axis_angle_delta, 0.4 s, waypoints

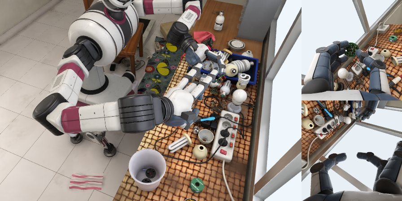R 730 -391 363, 46 74 -49, -1 56 83, 23, tips 0 -21 129, 23 103 129, 0 19 131, -23 99 132. L 751 -157 270, 82 -51 -25, -55 -63 -55, 25, tips 0 18 144, 23 -16 145, 0 -24 147, -23 -16 145. Camera 750 -806 844, -24 60 -76, 93 37 0

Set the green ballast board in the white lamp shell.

right position: -5.6 -8.0 -1.8; rotation: -0.01 0.02 -1.00 7.2; gripper: 2.3; thumb: 0.0 0.0 0.0; index: 0.0 0.0 -0.1; middle: 0.0 0.0 0.0; ring: 0.0 0.4 -0.3
left position: 0.7 -3.4 -3.4; rotation: 0.72 0.40 -0.57 17.0; gripper: 1.0; thumb: 0.0 -0.4 -0.1; index: 0.0 0.0 0.0; middle: 0.0 0.7 -0.2; ring: 0.0 0.0 0.0
